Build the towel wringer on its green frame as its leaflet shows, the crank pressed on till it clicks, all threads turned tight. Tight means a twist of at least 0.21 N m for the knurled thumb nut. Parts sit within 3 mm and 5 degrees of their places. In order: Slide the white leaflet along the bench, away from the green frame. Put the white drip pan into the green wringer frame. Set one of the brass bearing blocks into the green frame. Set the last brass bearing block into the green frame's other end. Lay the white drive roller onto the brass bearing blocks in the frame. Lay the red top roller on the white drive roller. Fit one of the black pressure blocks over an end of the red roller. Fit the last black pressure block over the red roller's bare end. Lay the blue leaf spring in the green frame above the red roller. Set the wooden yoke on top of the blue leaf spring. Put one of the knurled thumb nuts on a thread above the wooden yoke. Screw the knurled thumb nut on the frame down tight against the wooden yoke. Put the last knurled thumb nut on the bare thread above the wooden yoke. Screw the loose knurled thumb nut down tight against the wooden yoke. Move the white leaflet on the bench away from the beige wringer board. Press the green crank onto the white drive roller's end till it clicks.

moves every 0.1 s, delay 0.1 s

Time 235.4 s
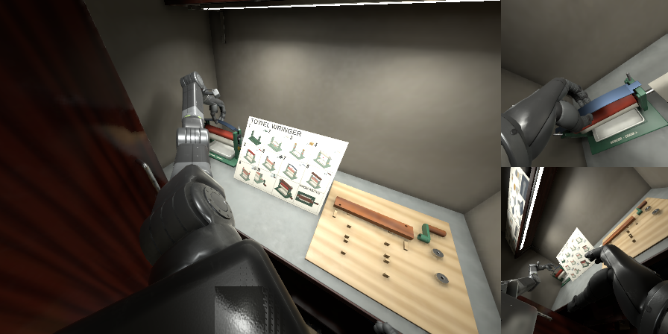C541 R549601248433494574574497567096t515488623i521606624m504606625r487607622l472604602e505625150 L462595450500600500447500415020t515471624i524436625m506435625r490457556l478459551e458569359 E563541

hold
hold
hold
L502499499
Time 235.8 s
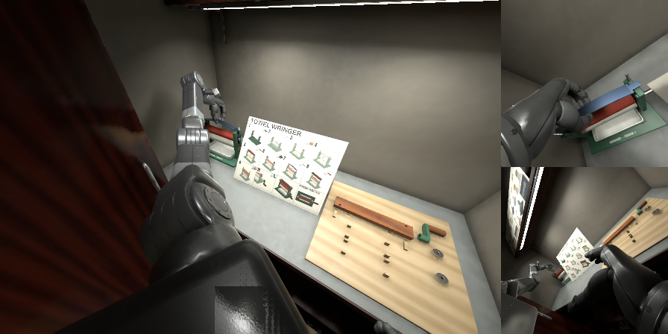C541 R549601248433494574574497567096t515488623i521606624m504606625r487607622l472604602e505625150 L462595450500600500447500415020t515471624i524436625m506435625r490457556l478459551e458570359 E563541

L503501499501500500500
L503503499
L503505499501501500500
L503504499501501500500
